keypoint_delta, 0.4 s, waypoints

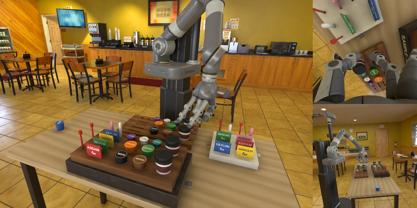R 215 352 742, -4 100 -2, -78 -5 -62, 23, tips 0 -24 175, 30 125 156, 0 22 177, -30 124 157. Base. Camera 478, 0 36 93, 100 -1 0

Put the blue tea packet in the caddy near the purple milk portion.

R556520403480500488519497478t500504500i500498502m500494499r500498501 B500500500
